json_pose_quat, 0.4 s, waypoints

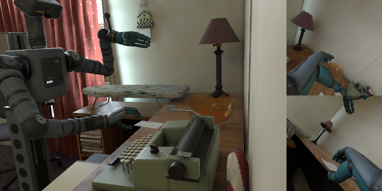R 409 150 20, 54 58 -62, 42 45 79, 43, tips 15 19 124, 21 76 126, 4 77 125, -13 77 122, -27 84 109. L 419 242 384, 68 -63 -37, -70 -71 -9, 96, tips 15 12 123, 21 -106 124, 4 -106 125, -13 -107 122, -28 -104 102. Camera 871 -826 374, -37 90 -21, 93 37 -7
{"right": {"position": [0.409, 0.150, 0.020], "rotation": [0.161, 0.327, 0.838, 0.407], "gripper": 0.043, "thumb": [0.015, 0.019, 0.124], "index": [0.021, 0.076, 0.126], "middle": [0.004, 0.077, 0.125], "ring": [-0.013, 0.077, 0.122], "little": [-0.027, 0.084, 0.109]}, "left": {"position": [0.419, 0.242, 0.384], "rotation": [0.181, 0.754, -0.337, 0.534], "gripper": 0.096, "thumb": [0.015, 0.012, 0.123], "index": [0.021, -0.106, 0.124], "middle": [0.004, -0.106, 0.125], "ring": [-0.013, -0.107, 0.122], "little": [-0.028, -0.104, 0.102]}}

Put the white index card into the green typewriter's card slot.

{"right": {"position": [0.424, 0.157, 0.007], "rotation": [0.156, 0.288, 0.837, 0.438], "gripper": 0.029, "thumb": [0.015, 0.024, 0.124], "index": [0.021, 0.067, 0.126], "middle": [0.004, 0.068, 0.125], "ring": [-0.013, 0.069, 0.122], "little": [-0.027, 0.071, 0.109]}, "left": {"position": [0.420, 0.242, 0.383]}}
